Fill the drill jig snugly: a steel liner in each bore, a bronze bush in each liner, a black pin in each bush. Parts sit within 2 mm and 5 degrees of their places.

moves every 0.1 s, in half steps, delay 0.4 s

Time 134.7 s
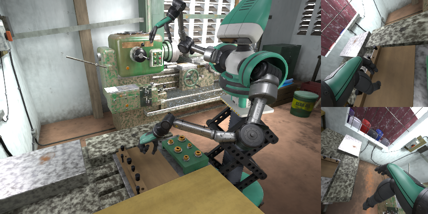C524 R498522542500600501401500489096t515488623i521606624m504606625r487607622l472604602e543534600 L480644435501600501596499471024t515472623i523434625m506433625r490459566l479461559e586601403

L463516490500492503500
L483518493l501500500
L496514495
L500510497499498502500
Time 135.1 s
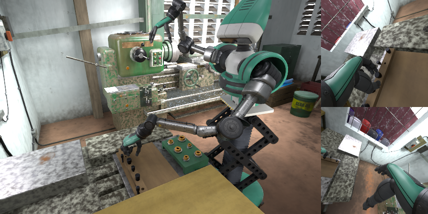C524 R498522542500600501401500489096t515488623i521606624m504606625r487607622l472604602e543534600 L462645433501600500599499484028t515474624i523432625m506431625r490460566l478461559e570598414

hold
hold
hold
hold
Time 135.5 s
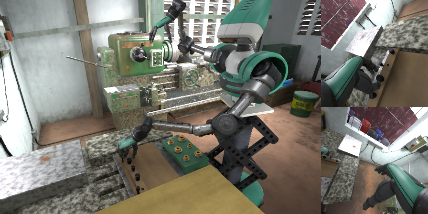C524 R498522542500600501401500489096t515488623i521606624m504606625r487607622l472604602e543534600 L458648432500600501599500486030t515476624i523431625m506431625r490460566l479461559e566597417

hold
L501514498t500496500i500503500m500503500
L503526500t500495500i500505500m500504500
L502526501503500500500t500495500m500504500
L499512502t500495500i500505500m500504500
Lt500496500i501500500m500504500
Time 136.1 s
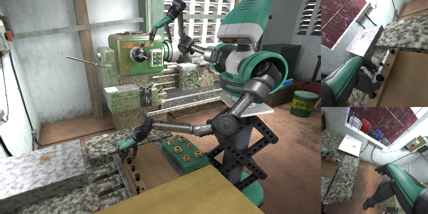C524 R498522542500600501401500489096t515488623i521606624m504606625r487607622l472604602e543534600 L458649432500600500599500487029t515476624i523431625m506431625r490460566l479461559e566597417

Lt500501500i500499500m500504500
Lt500496499i500503499m500501500
Lt501487496i499508498m500504498r500500498l500500498
Lt501486496m500505497r500500497
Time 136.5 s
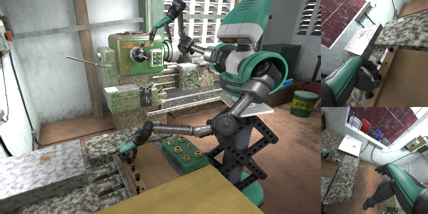C524 R498522542500600501401500489096t515488623i521606624m504606625r487607622l472604602e543534600 L458653432500600502599500487019t515470625i523436626m506436625r490460566l479461559e566598419

Lt502484495i499507498m500506497l501500497
Lt502484495i499508498m499507497r500500497
L500496500t502484495r500500497l501499498
L500486500t502483495l500500498
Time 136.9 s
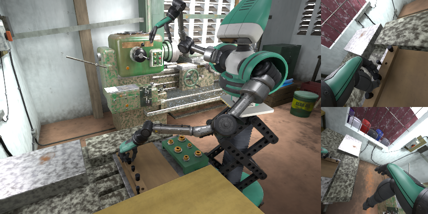C524 R498522542500600501401500489096t515488623i521606624m504606625r487607622l472604602e543534600 L458653432500600502599500487017t515469624i524437625m506437625r490460565l479461558e566598419

L502474501i498509497r500500497l500500498
L502462501t503482494i498510497m500507497l500500498
L505458503t503480493i498511496m500508497r500499497l500499498
L517456510498502499500t503479492i498512496m500509496l500499498
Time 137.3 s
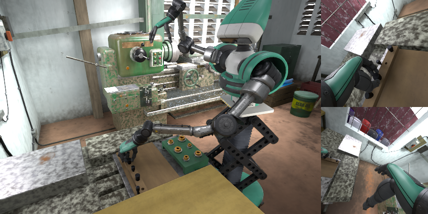C524 R498522542500600501401500489096t515488623i521606624m504606625r487607622l472604602e543534600 L458653432500600502599500487016t515468624i524437625m506438625r490460561l479460555e566598419

L534462522498506499500r500499498l500499498
L555468537500510500500r500499498
L574474548500512500500l500499499
L586478555501512498500e557518465
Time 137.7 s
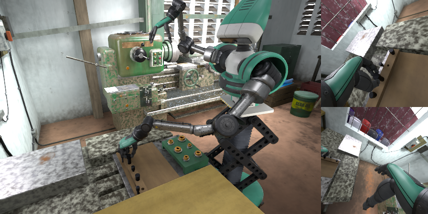C524 R498522542500600501401500489096t515488623i521606624m504606625r487607622l472604602e543534600 L459646432500600502599501487015t515468624i524437625m505438624r490459558l478459553e566597417

L588480558501514498500r499498499
L590484560501514498500
L590486560501514498500
L590490560501514498500
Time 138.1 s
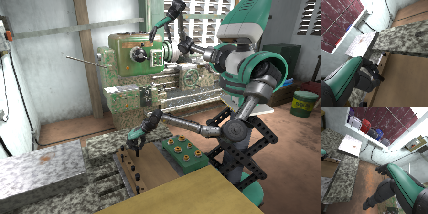C524 R498522542500600501401500489096t515488623i521606624m504606625r487607622l472604602e543534600 L470640440499600500598501480015t515468624i524437625m506438624r490458556l478458551e574601412

L590490560501516498500
L590492560501516498500
L590494560501514498500
L590498557501514498500
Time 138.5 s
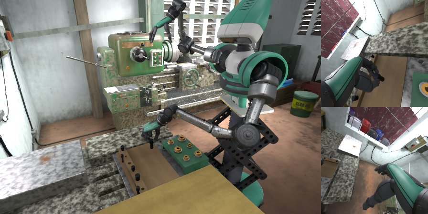C524 R498522542500600501401500489096t515488623i521606624m504606625r487607622l472604602e543534600 L488636451499600501596501472015t515468624i524437625m506438624r489457556l478458551e585603406

L587498557501514498500
L579500551501514498500
L567502543501510498500
L546504528501508498500
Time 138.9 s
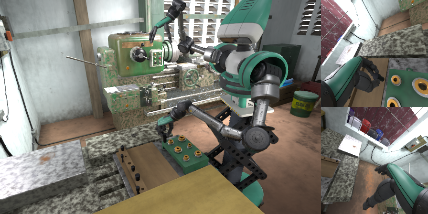C524 R498522542500600501401500489096t515488623i521606624m504606625r487607622l472604602e543534600 L506635463499600501593501462015t515468624i524437625m506438624r489457556l478458551e594605403

L524504515i497513496
L508502506
L503502502
hold
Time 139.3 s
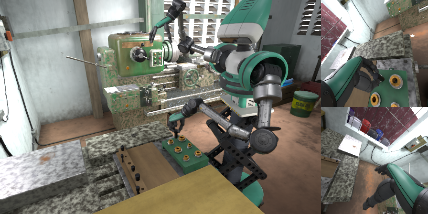C524 R498522542500600501401500489096t515488623i521606624m504606625r487607622l472604602e543534600 L521636473500600501589501455015t515468624i525437625m506438624r489457556l478458551e601606402

L500500500
hold
hold
L518502513
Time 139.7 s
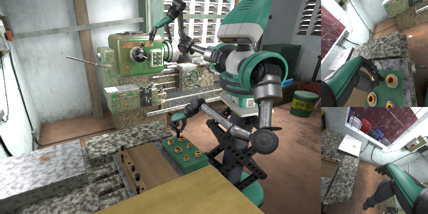C524 R498522542500600501401500489096t515488623i521606624m504606625r487607622l472604602e543534600 L523636474500600502589501454015t515468624i524437626m506438624r489457556l478458551e602607402

L534504524
L534506524
L520504514
L511508505
L504510501
L500512500
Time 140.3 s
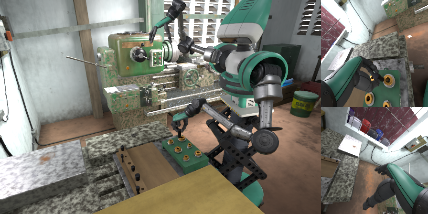C524 R498522542500600501401500489096t515488623i521606624m504606625r487607622l472604602e543534600 L526637476500600502589500454015t515468624i524437626m505438624r489457556l478458551e604607403

L498514499
L501520498
L501526498
L501530498
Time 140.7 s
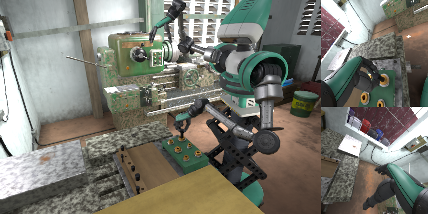C524 R498522542500600501401500489096t515488623i521606624m504606625r487607622l472604602e543534600 L529639478500600502589501454015t515468624i524437626m505438624r489457556l478458551e606608403

L501530498
L501530498t503480493i498514495m501508497
L501530498
L501522498
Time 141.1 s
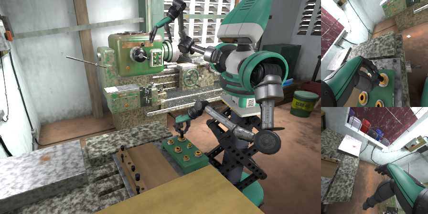C524 R498522542500600501401500489096t515488623i521606624m504606625r487607622l472604602e543534600 L529642478500600502589501454015t515468624i524437626m505438624r489457556l478458551e607608403

L501514498
hold
L501506498498500499500
hold
